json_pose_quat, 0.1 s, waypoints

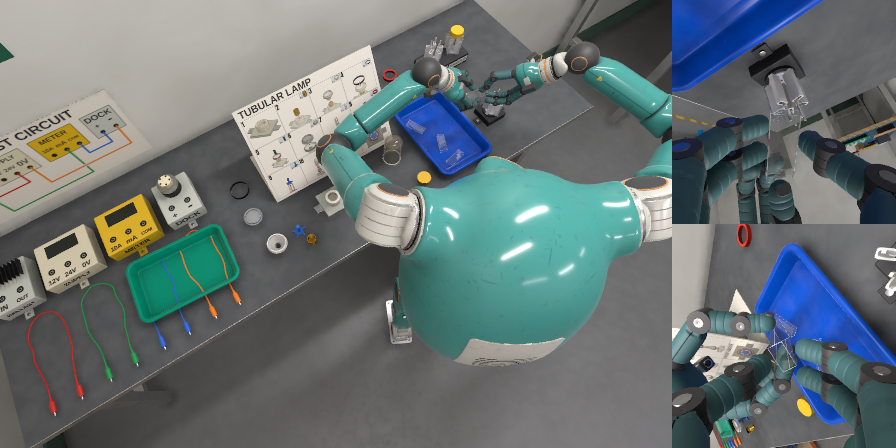R 486 -84 175, 20 69 -69, -18 -67 -72, 18, tips 0 -18 146, 12 17 147, -12 17 146. L 501 -48 155, 27 -69 -67, 94 5 33, 21, tips 0 19 145, 12 -19 146, -12 -20 147. Base. Camera -281 307 1074, 39 4 -92, -1 -100 -5
{"right": {"position": [0.486, -0.084, 0.175], "rotation": [0.388, -0.912, 0.122, -0.057], "gripper": 0.018, "thumb": [0.000, -0.018, 0.146], "index": [0.012, 0.017, 0.147], "middle": [-0.012, 0.017, 0.146]}, "left": {"position": [0.501, -0.048, 0.155], "rotation": [0.378, 0.674, 0.617, -0.147], "gripper": 0.021, "thumb": [0.000, 0.019, 0.145], "index": [0.012, -0.019, 0.146], "middle": [-0.012, -0.020, 0.147]}, "base": [0.000, 0.000, 0.000]}

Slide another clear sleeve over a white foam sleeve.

{"right": {"position": [0.484, -0.082, 0.173], "rotation": [0.394, -0.908, 0.127, -0.068], "gripper": 0.010, "thumb": [0.000, -0.013, 0.144], "index": [0.012, 0.012, 0.145], "middle": [-0.012, 0.014, 0.145]}, "left": {"position": [0.501, -0.048, 0.154], "rotation": [0.378, 0.675, 0.616, -0.148], "gripper": 0.019, "thumb": [0.000, 0.018, 0.146], "index": [0.012, -0.017, 0.147], "middle": [-0.012, -0.019, 0.146]}}
